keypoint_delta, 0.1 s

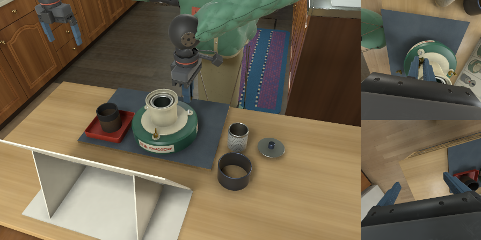R -438 439 917, 0 100 0, 94 0 -34, 110. L -8 528 668, 0 100 0, -41 0 -91, 13. Camera 663, -4 68 73, 100 6 0

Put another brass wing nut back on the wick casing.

R499500500501501500501500500 L499512500506499511496499488
